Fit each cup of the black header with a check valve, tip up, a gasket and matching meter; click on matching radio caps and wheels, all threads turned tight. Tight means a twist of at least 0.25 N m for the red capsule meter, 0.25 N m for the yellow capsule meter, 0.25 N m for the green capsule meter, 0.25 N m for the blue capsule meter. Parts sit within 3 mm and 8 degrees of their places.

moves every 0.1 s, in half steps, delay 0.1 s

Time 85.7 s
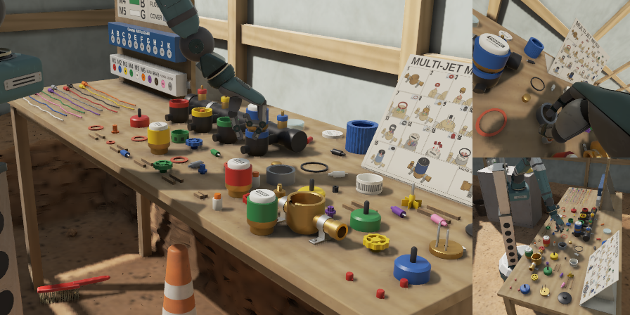C518 R509600586500600500600500501009t515530624i516564626m506544574e430474583

R519506434500512500500
R511504457500508500500
R505502476
hold
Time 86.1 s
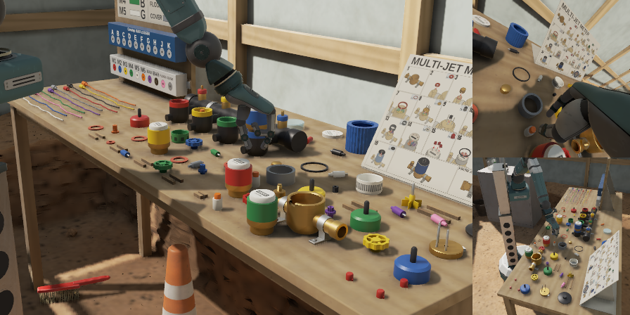C518 R513601575500600500600500493009t515530624i516564626m506544574e432477577

hold
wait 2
R500514500
R500530500500500497500
R500548500
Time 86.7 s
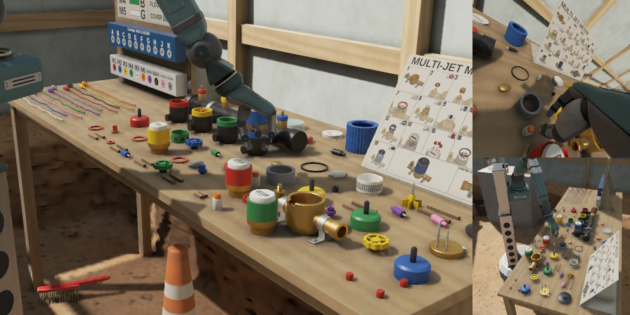C518 R513602574500600500600500493009t515530624i516564626m506544574e433477576

R499554498
R499552498500500500500
R500542500
R500528500
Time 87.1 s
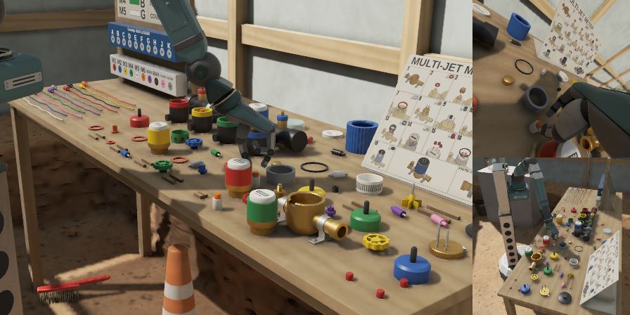C518 R513611574501600500600499493009t515530624i516564626m506544574e438484576

R500518500
hold
hold
hold
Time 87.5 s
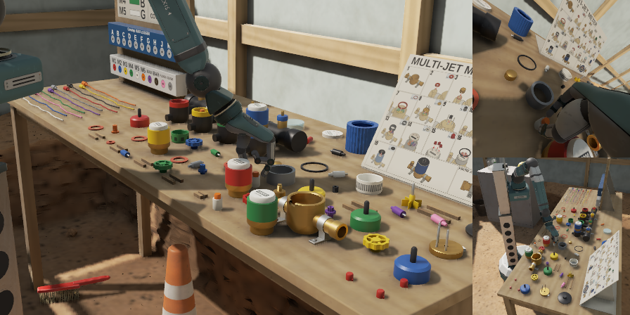C518 R513616574501600500600499493009t515530624i516564626m506544574e440488576

Rt500505500i500495500
hold
Rt500505500i500494500
Rt500505500i501494500
Rt500504498i501495498m500500499
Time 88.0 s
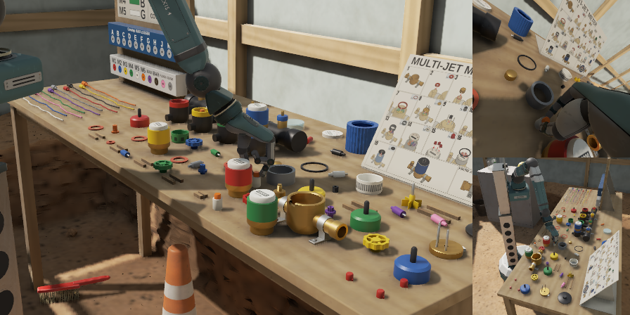C518 R513616574501600500600499493003t515533625i516560626m506544574e440488576

Rt501509496i502491496m500500497
Rt501514495i502487495
Rt501513496i502488496m500500497
R500494500m500500497
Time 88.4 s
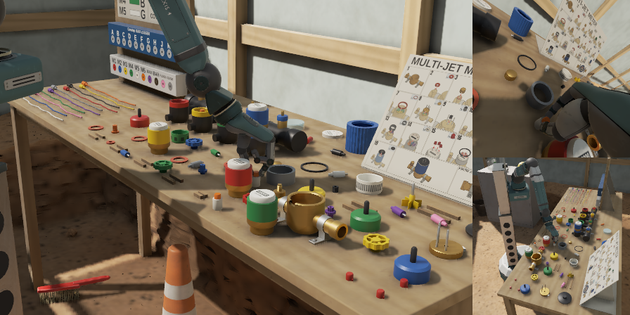C518 R513616574501600500600499493002t515534624i516558625m506544572e440488576

R500480500m500500497
R500460500m500500497
R500436500
R499412506501498502500t502512496m500500497
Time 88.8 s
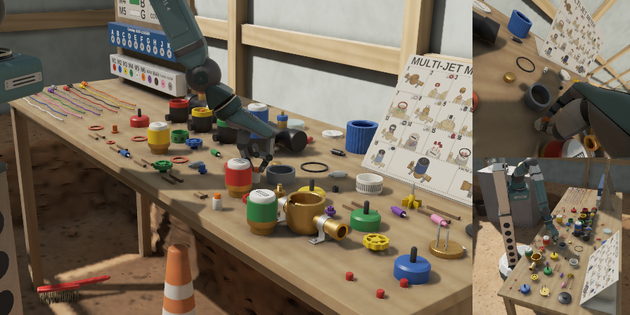C518 R513612574501600500600499493001t515535624i516558625m506544569e438485576

R496392518500496503500
R493394545500492500500
R485414578500486500500m500500497
R479446604500480500500
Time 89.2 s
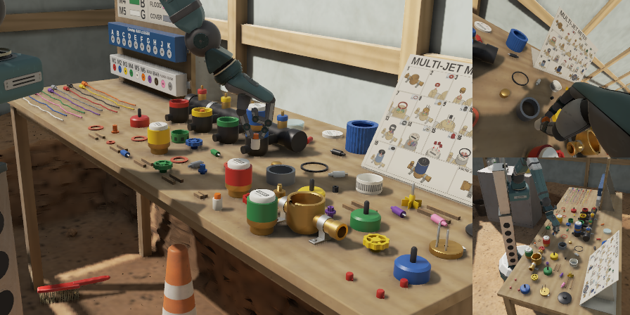C518 R512593578500600500600500495001t515535624i516558625m506544566e428471578

R476476621500476503500
R475496629501474502500
R476502631500474500500
R475502632500474500500
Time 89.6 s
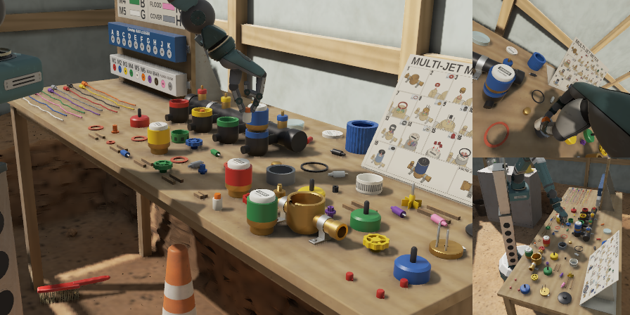C518 R508586600500600500599500511001t515535624i517558625m506544564e422466587

R475502632500474500500
R473502633503476500500
R473502633503476500500
R472506632500476500500
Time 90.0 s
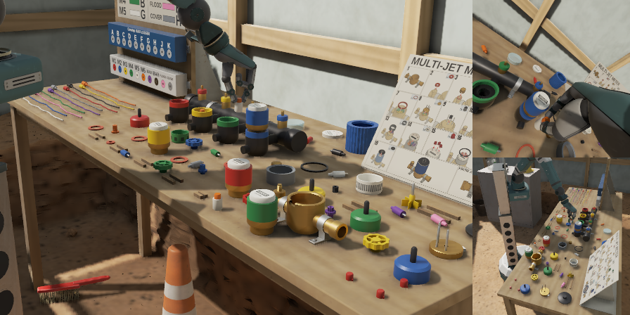C518 R503586627500600500596500529001t515535624i517558625m506544564e421467598

R473514630500474500500
R477528615500478500500
R482544587502484499500
R488550555502492499500
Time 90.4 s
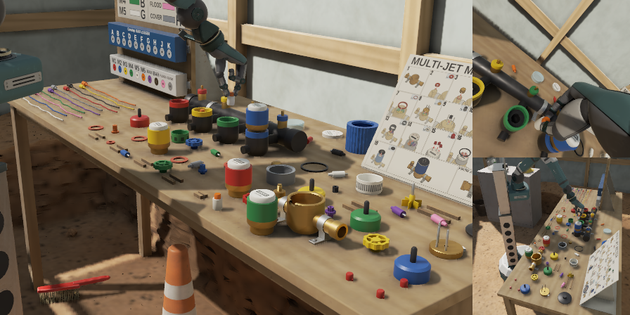C518 R498589652500600499589501545001t515535624i517558625m506544564e421471609

R493542527t503512496m500501499
R497528512500498500500
hold
R498504501500500500500
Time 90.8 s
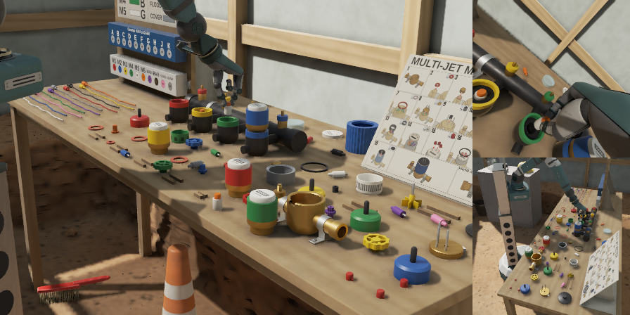C518 R496597659500600500587500549002t516535624i517558625m506545563e424477614

hold
hold
R499514498
R500530497
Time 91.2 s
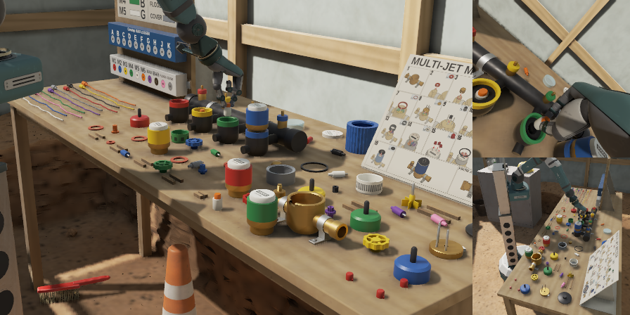C518 R496598659500600500587500549002t516535624i516558625m506545563e424477614

R500544497500502500500
R502548499
R500538500
R500526500
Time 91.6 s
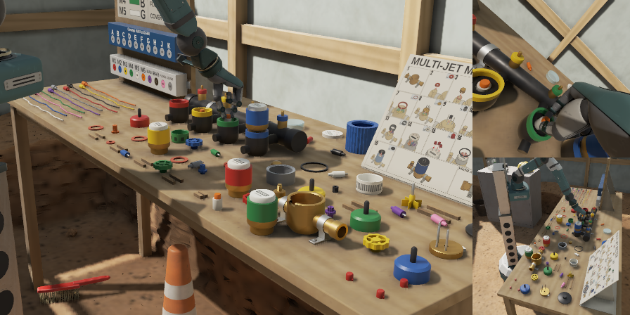C518 R496607659500600500587500549002t516535624i516558625m506545563e427482616

hold
hold
hold
Rt501509498i501491497
R497496500t500503499i500497499
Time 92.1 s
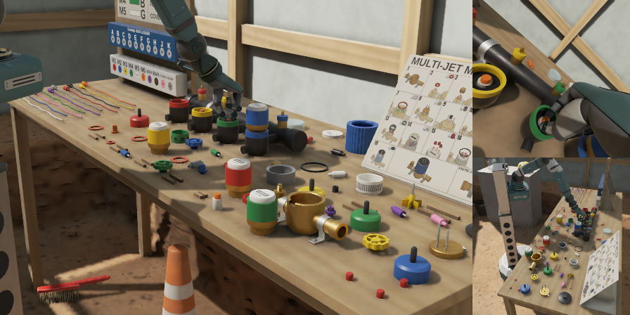C518 R496609659500600500587500549002t516535624i516558625m506545563e429484617

R499486498t500499500i500501500
R499472498t500497500i500503500
R499452491500502500500t500497500i500504500
R499434478500504500500
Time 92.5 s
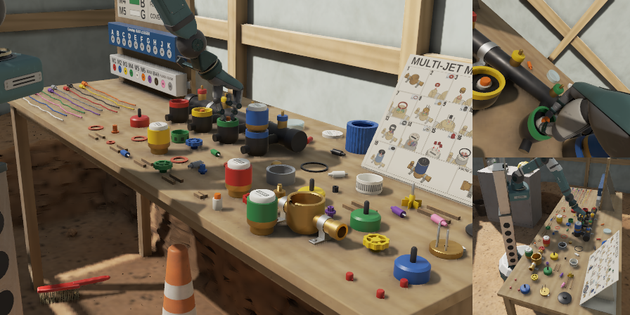C518 R496606659500600500587500549005t516533624i516560626m506545563e427482616

R500426446500510500500m500500502
R498436412500514500500i499501500m500501504
R497464386500520500500t499499500i499501500m500499505
R496492375500522500500m500498508
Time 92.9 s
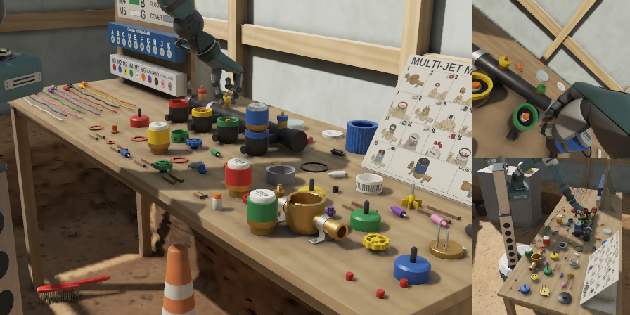C518 R496593649500600501590499543008t516531624i516563626m506545564e422471609

R497508369498524501500m500499506
R498512368498524501500m500501504
R498514368498526501500m500500502
R497516366498528501500m500500502
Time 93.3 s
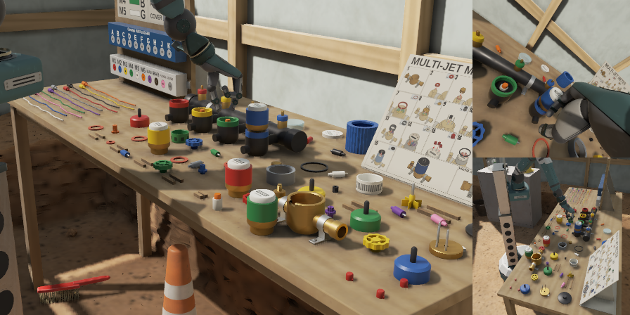C518 R495592623500600501596500528009t515530624i515564626m506544572e421467598

R497514366500528500500
R499512365500528500500
R496512365498528501500m500500501
R497514366498528501500
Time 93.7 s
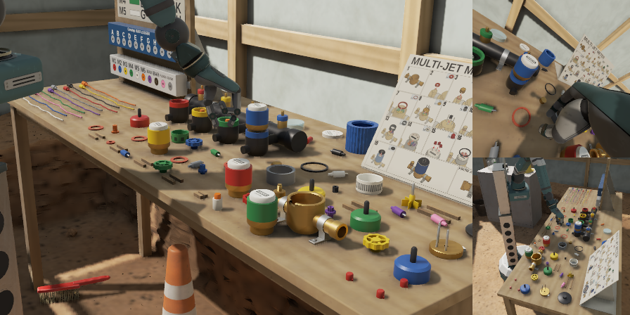C518 R494595600500600501599500511009t515530624i515564626m507544573e422466587

R497514366499528498500
R496514365499528498500
R495514363498528501500
R497512366498528501500
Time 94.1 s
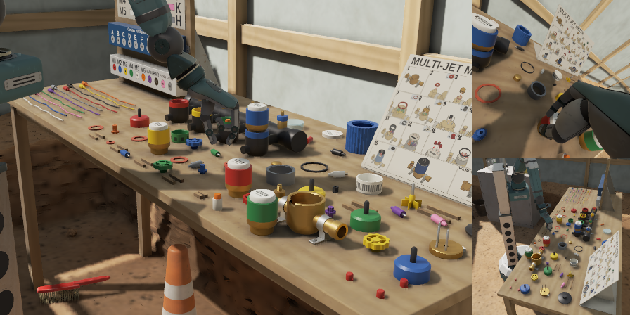C518 R493598571500600501599500488009t515530624i515564626m507544574e424467575

R497510384500524500500
R497508404499520498500
R497506431499514498500
R498504452498508501500
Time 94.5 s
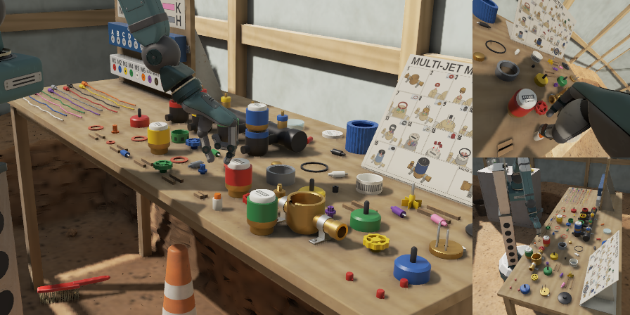C518 R493600550500600501596500472009t515530624i515564626m507544574e424470564

R497502475
hold
hold
hold
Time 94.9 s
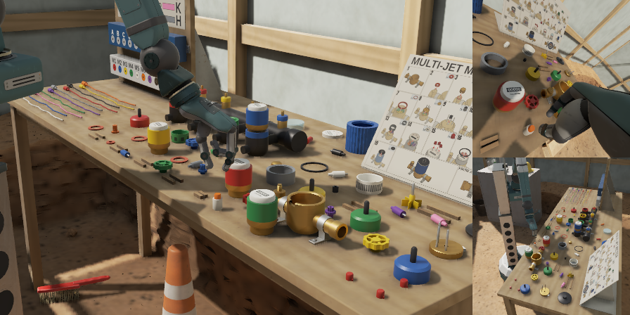C518 R492601542499600500595501468009t515530624i515564626m507544574e424471561

hold
hold
R502516499
R502532499500500497500
R503548500
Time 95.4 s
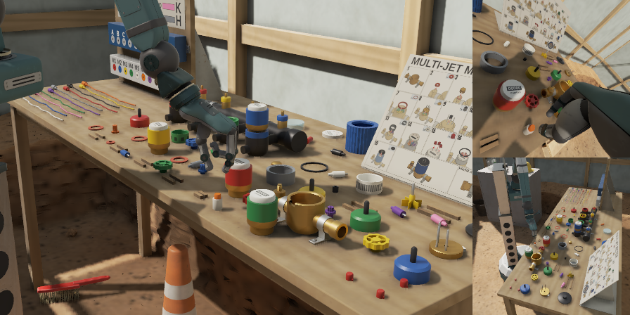C518 R492603541500600500595500468009t515530624i515564626m507544574e425471561

R503554500
R502552499500500500500
R500544500
R500530500
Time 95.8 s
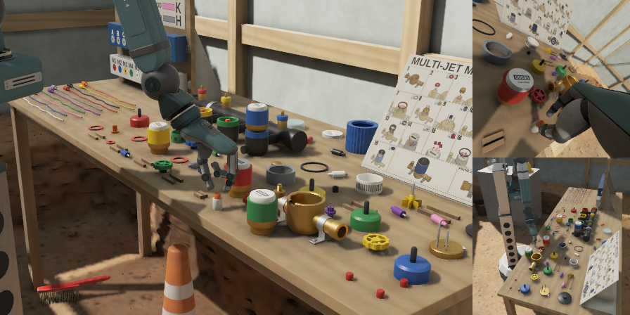C518 R493613541500600500594500467009t515530624i515564626m507544574e431479559

R500516500
R500506500
R500502500
hold
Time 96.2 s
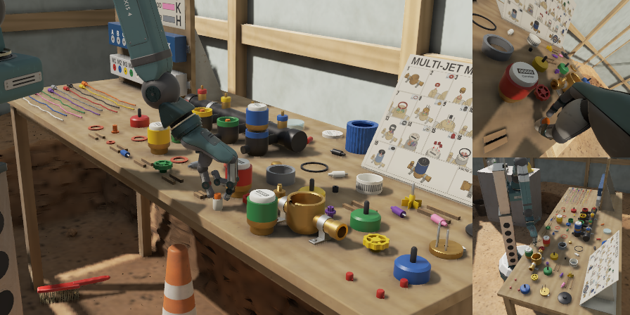C518 R493616541500600500595500467009t515530624i515564626m507544574e433482558

hold
Rt500504500i500494500
hold
Rt500504500i501494500
Rt500499500i500498499
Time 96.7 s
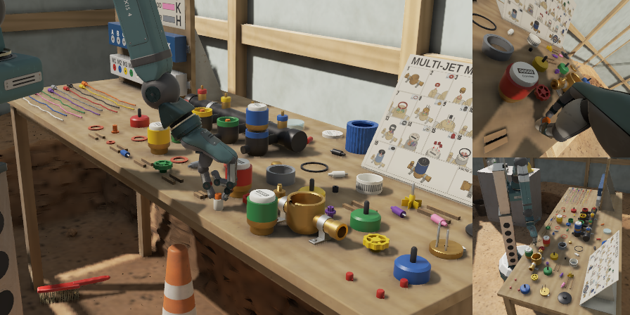C518 R493617541500600500595500467004t515533624i515560626m507544574e433482558

Rt500504499i501493498m500500499
Rt500507498i501492497m500500497
R500498500t501508498
R500486500t501509497i501493498m500500497
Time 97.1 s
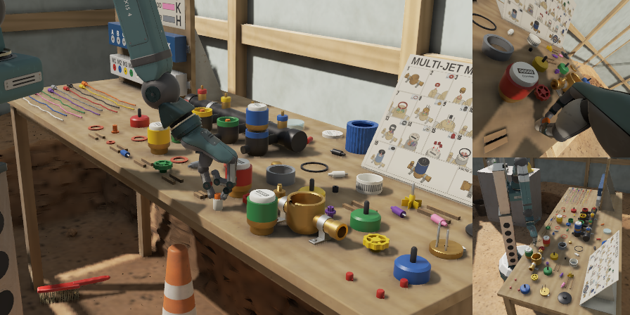C518 R493617541500600500595500467003t515532624i516557625m507544573e433482558

R500470500t501510497i501492498m500500497
R500446500t502511497i502491497m500500497
R497424502i502489496m500500497
R497400512500498500500t502512497i502488496m500500497
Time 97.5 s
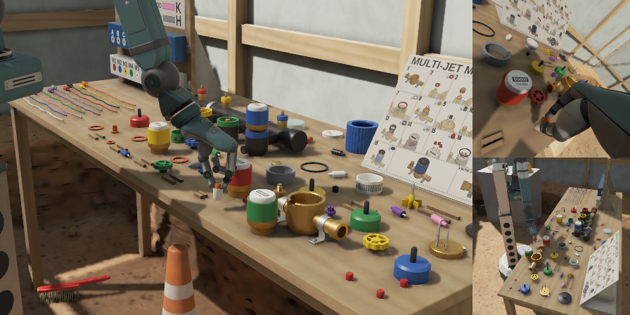C518 R493611541501600500595500467002t515534624i516558626m507544569e430478559

R493390532501494502500t502513496i502488496m500500497
R488404565501486502500
R482434597500480500500m500500497
R475466619500476500500
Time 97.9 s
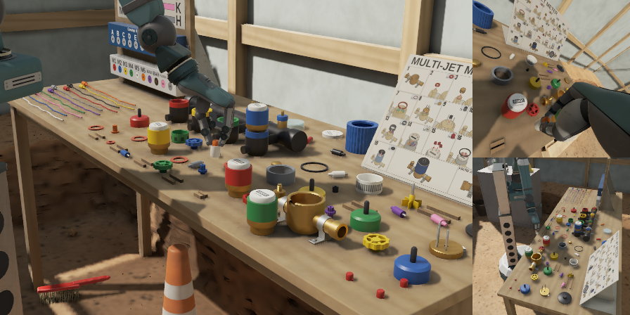C518 R491590548500600500596500472002t515534624i517558626m507544566e417463566

R475490629501472502500
R474502635501470502500i501487495m500501498
R475506636501470502500
R474506638500468500500
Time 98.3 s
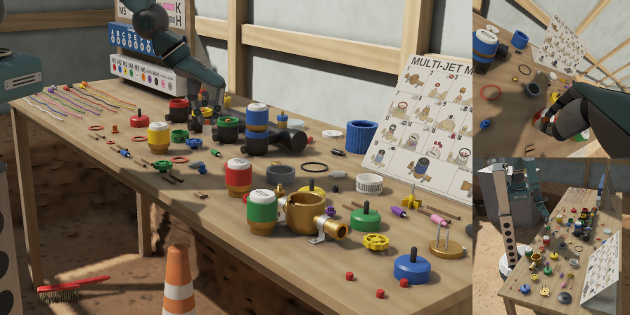C518 R486586572500600500600500490002t515534624i517558626m507544564e412458576

R474506638500468500500
R474506638502468499500
R475504639503468500500
R473506640501468502500
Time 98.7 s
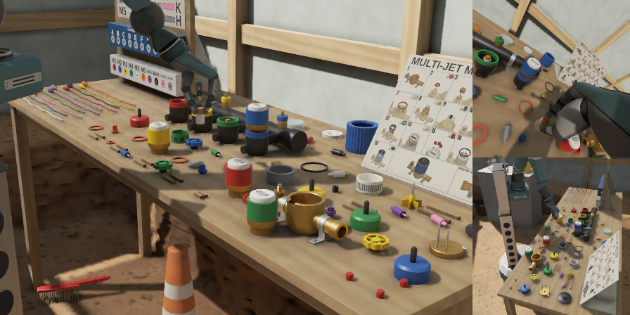C518 R480587602501600499599499515002t515534624i516557625m507545563e411457586

R472506639501468502500
R472506642502468499500
R472504642502468499500
R470504640501468502500
